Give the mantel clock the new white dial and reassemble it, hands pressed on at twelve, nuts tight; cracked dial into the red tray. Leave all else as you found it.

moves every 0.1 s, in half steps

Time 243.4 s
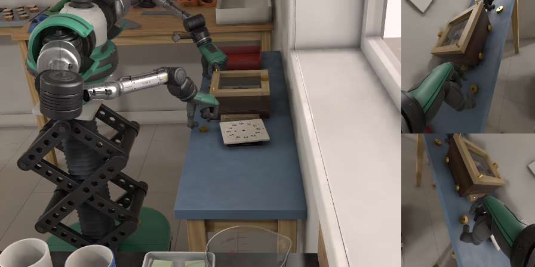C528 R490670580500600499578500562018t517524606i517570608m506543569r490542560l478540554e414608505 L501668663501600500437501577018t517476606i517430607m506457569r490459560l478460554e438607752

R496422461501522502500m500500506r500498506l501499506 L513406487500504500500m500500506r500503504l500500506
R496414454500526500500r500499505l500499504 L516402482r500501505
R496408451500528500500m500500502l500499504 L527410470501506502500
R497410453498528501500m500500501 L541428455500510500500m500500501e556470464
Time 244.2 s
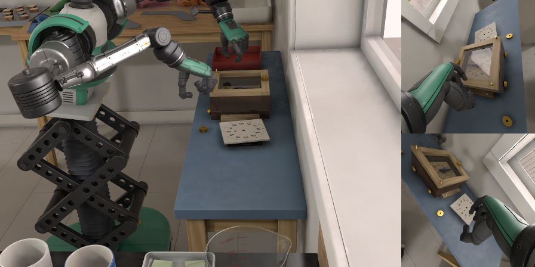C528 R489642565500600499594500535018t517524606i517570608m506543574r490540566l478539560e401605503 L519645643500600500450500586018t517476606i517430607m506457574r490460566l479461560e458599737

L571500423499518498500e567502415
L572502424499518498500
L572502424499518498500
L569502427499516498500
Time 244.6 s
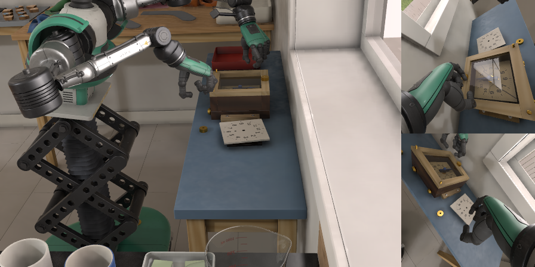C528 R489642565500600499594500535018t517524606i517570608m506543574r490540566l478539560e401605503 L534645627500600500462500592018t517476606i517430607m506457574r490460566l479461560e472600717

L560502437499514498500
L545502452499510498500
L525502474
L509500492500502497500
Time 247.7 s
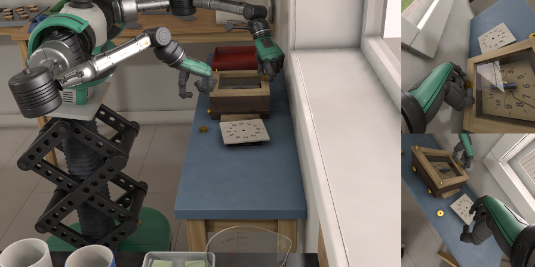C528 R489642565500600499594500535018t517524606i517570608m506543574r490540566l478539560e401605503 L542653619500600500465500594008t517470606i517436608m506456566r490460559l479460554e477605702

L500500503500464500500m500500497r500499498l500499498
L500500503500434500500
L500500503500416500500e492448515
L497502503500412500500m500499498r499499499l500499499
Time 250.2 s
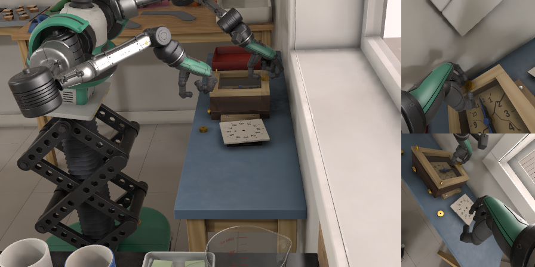C528 R489642565500600499594500535018t517524606i517570608m506543574r490540566l478539560e401605503 L541653620501600500400501507019t516477606i517431609m506455563r490457557l478458552e477594697

L500500497498506501500i500500499m500502507r500501503l501502505
Lt501499500m500502508r500502506l500501503
L498500501m500500506r500500504l500501502
L499500511m500500504r500500504l501502503
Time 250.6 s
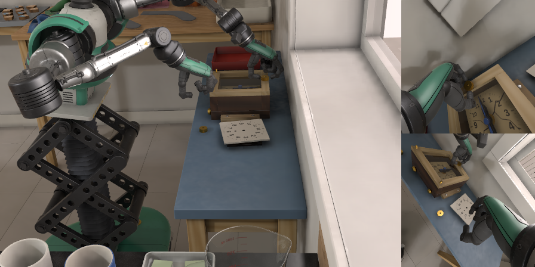C528 R489642565500600499594500535018t517524606i517570608m506543574r490540566l478539560e401605503 L541653620500600500400500508017t517476606i517431608m506457572r490459563l478460555e477594698

L504500520r500500502l501501504
L522500520500502500500m500500501r500500502l501501503
L533500511r500500502
L512500490l500500501e503500485
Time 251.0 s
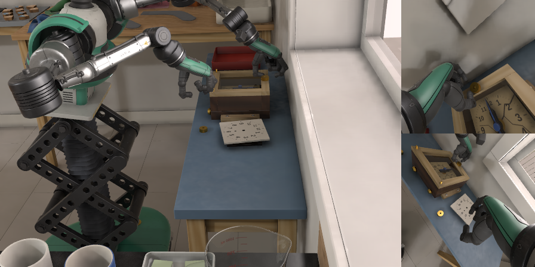C528 R489642565500600499594500535018t517524606i517570608m506543574r490540566l478539560e401605503 L546653623500600500400500509017t517476606i517431608m506457574r490459565l479461559e477595699

L484500469r500501501e502492480
L488498455e505496465
L502498449t505500500e506502454
L478500464t508498499e501498483
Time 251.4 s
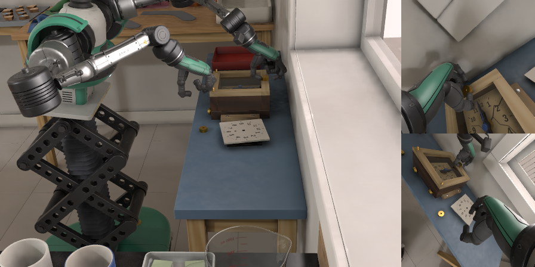C528 R488641565501600499594500535018t517524606i517570608m506543574r490540566l478539560e401605503 L543653615501600499400501510019t516478608i517431608m506457574r490460566l479461560e478595694

L447502490t506496498e495486519
L461504519t501498499
L502498540t499500500
L506498547
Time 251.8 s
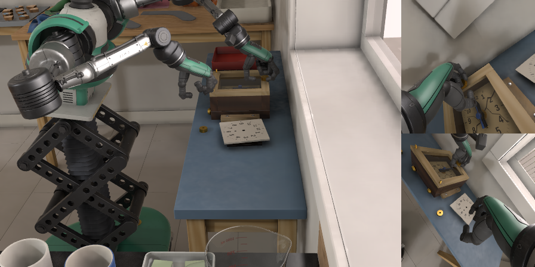C528 R489642564500600500594500535018t517524606i517570608m506543574r490540566l478539560e401605503 L538653617501600499401501511018t518475606i518428609m506457574r490460566l479461560e477593697

L498498557
L522500536t499500500i499505499
L558500507i500507498
L539500478i500502499e508504462
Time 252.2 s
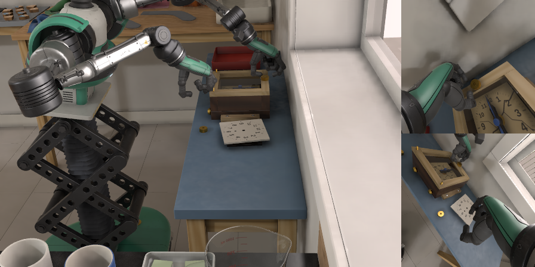C528 R489641565500600499594500535018t517524606i517570608m506543574r490540566l478539560e401605503 L545653623500600500400500509016t517475606i517431607m506457574r490460566l479461560e477595700

L496502461
L494498455i500499500
L503498453
L479500468t508498499
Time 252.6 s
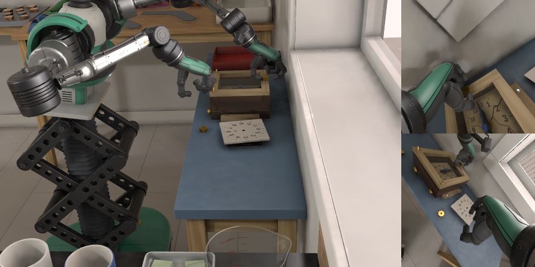C528 R488641565500600499594500535018t517524606i517570608m506543574r490540566l478539560e401605503 L543653616501600500400501509019t516477608i517431607m506457574r490460566l479461560e478595693

L447500492t505496498
L463500518t502499499e494488534
L502496537t499500500e495492528
L504498549e493494535
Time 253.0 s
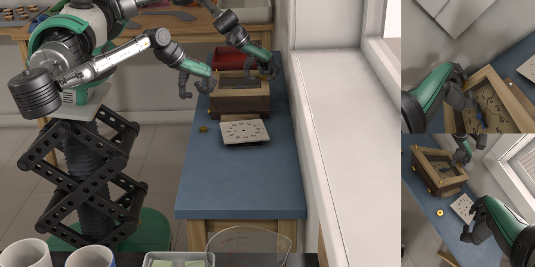C528 R489642564500600500594500535018t517524606i517570608m506543574r490540566l478539560e401605503 L538653617501600500401501510018t518475606i518427608m506457574r490460566l479461560e477593697

L496500558i499502500
L523502533t499500500i499506499
L559500505i500506499
L539498478i500501500
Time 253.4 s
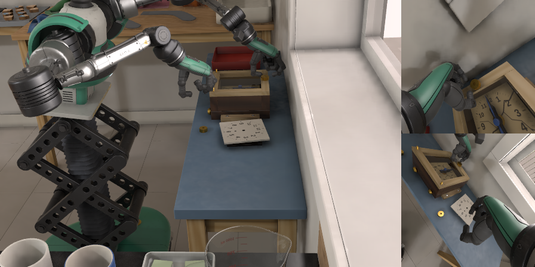C528 R489642565500600499594500535018t517524606i517570608m506543574r490540566l478539560e401605503 L545653623500600500400500509016t517476606i517432608m506457574r490460566l479461560e477594700

L498502463
L494500455i500499500
L503498451t506500501e506500454
L476502465t509498500e502490480
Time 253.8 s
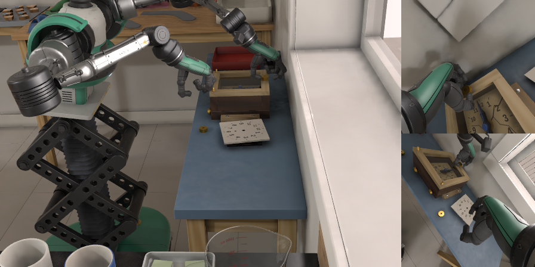C528 R488641566501600499594500535018t517524606i517570608m506543574r490540566l478539560e401605503 L543653616501600499400501509019t516478608i517431608m506457574r490460566l479461560e478595694

L447502490t507496498e495484519
L463500518t501498499e494490534
L501496538t499500499e496498527
L504498549e494498534
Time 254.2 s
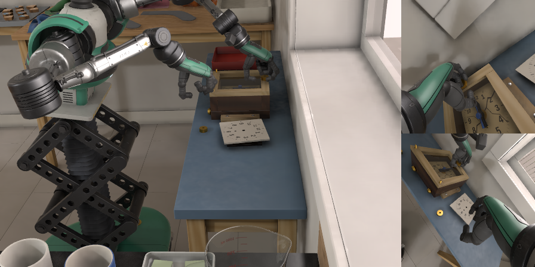C528 R489642564500600500594500535018t517524606i517570608m506543574r490540566l478539560e401605503 L538653617501600499401501510018t518475606i518427609m506457574r490460566l479461560e477593697

L499500558t499501500
L524502535t499500500
L558500507i500506498
L539500478i500502499
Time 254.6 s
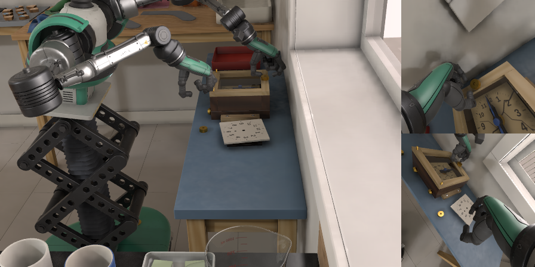C528 R489641565500600499594500535018t517524606i517570608m506543574r490540566l478539560e401605503 L545653624500600500400500509016t517475606i517431607m506457574r490460566l479461560e477594700

L498500463i500500501
L494498455i500499501
L503498451t505500501e506500454
L476502465t508498500e502492480
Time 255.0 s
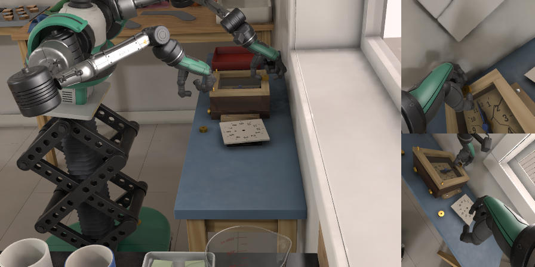C528 R488641566501600499594500535018t517524606i517570608m506543574r490540566l478539560e401605503 L543653616501600499400501509019t516478608i517430608m506457574r490460566l479461560e478595694

L447502490t506497498e496482517
L464502520t502499499
L501498538t499500500
L504498546
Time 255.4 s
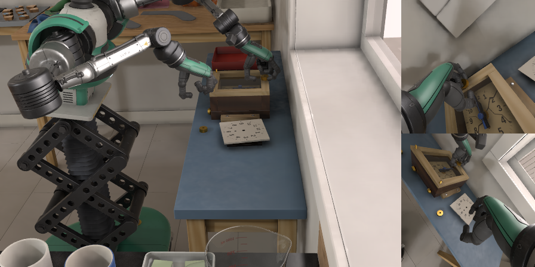C528 R489642564500600499594500535018t517524606i517570608m506543574r490540566l478539560e401605503 L539653618501600500400501510019t518476607i518427609m506457574r490460566l479461560e477593698

L494500549i499503499
L522500529i499506499
L558500504i500506498
L540500479i500501500e508502462
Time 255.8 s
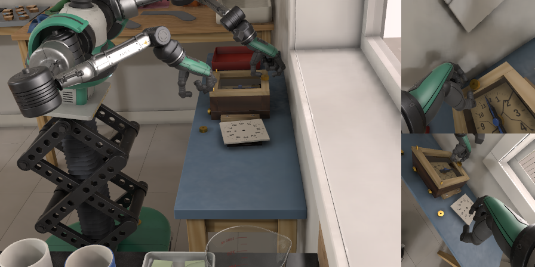C528 R489642565500600499594500535018t517524606i517570608m506543574r490540566l478539560e401605503 L545653623500600500400500509016t517476607i517432607m506457574r490460566l479461560e477594700

L498502463
L492498457
L508498454i500499500
L501498473t504497499
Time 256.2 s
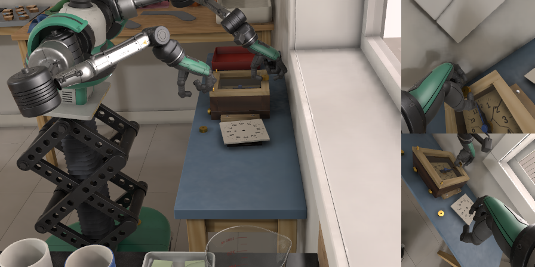C528 R488641565500600499594500535018t517524606i517570608m506543574r490540566l478539560e401605503 L544653615501600500400501509019t517478608i517431608m506457574r490460566l479461560e478594693

L482502500500498500500t503496498
L480500522t501498499
L490498529
L497498518t499500500
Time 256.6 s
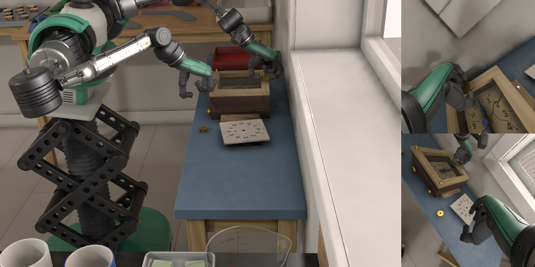C528 R489642565500600499594500535018t517524606i517570608m506543574r490540566l478539560e401605503 L541653619501600499400501509016t518475606i517431608m506457574r490460566l479461560e477594697

L500500506
hold
hold
L500500513
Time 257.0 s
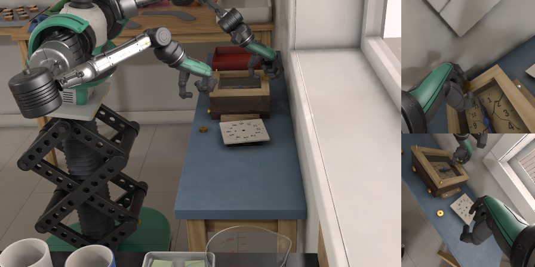C528 R489642565500600499594500535018t517524606i517570608m506543574r490540566l478539560e401605503 L541653619500600500400500509016t517475606i517431608m506457574r490460566l479461560e477594698

L504498523
L521498522
L533500511e502500490
L512500490
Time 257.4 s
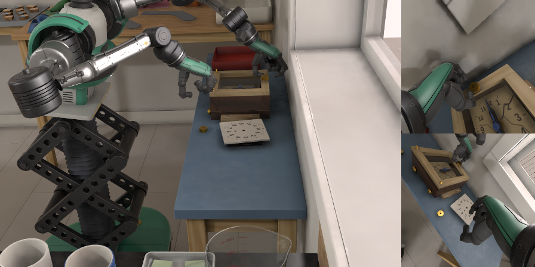C528 R489642565500600499594500535018t517524606i517570608m506543574r490540566l478539560e401605503 L546654623500600500400500509017t517475606i517431608m506457574r490460566l479461560e477594699

L484498469
L490498456t501500500
L504498452
L479498468t505499499
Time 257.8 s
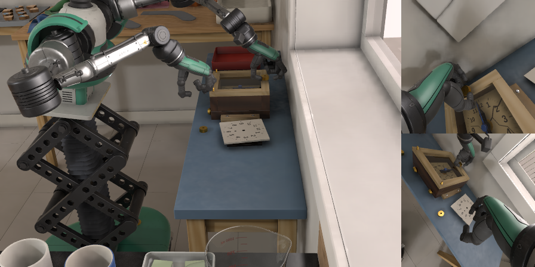C528 R488641565500600499594500535018t517524606i517570608m506543574r490540566l478539560e401605503 L543653615501600499400501509018t516477608i517431608m506457574r490460566l479461560e478594693

L447502492t503497498e495486519
L463500518t501499499e494488531
L501498538t499499500e496496527
L504498546t499500500e494498534
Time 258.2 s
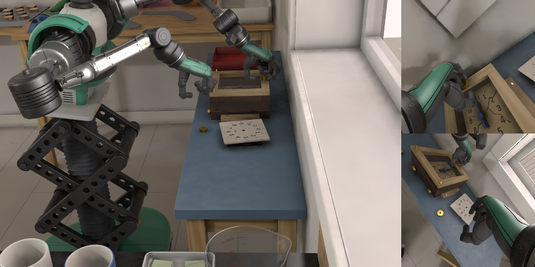C528 R489642564500600499594500535018t517524606i517570608m506543574r490540566l478539560e401605503 L539653618501600500400501509018t517475606i517427609m506457574r490460566l479461560e477593697

L493500550i499503499e490496545
L520500530i500506499e499502511
L558500504
L540500479
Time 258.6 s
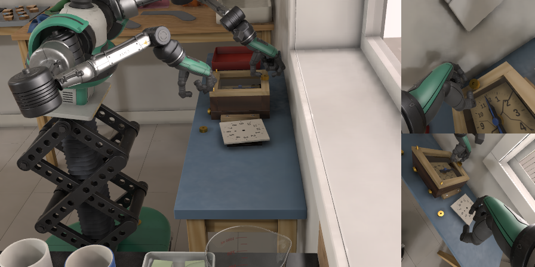C528 R489642565500600499594500535018t517524606i517570608m506543574r490540566l478539560e401605503 L545653623500600499400500509016t517476606i517432608m506457574r490460566l479461560e476593700

L498500463i500499500
L494498455i500499500
L506498454
L478498471t504497500
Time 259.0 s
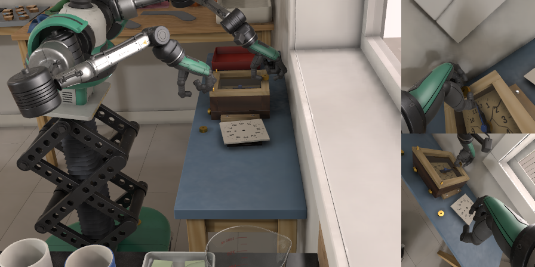C528 R488641565500600499594500535018t517524606i517570608m506543574r490540566l478539560e401605503 L543653615500600499400501509018t517477607i517431608m506457574r490460566l479461560e478595693

L444502495t502497499e494482524
L463500521
L502498537t499500500
L504500546
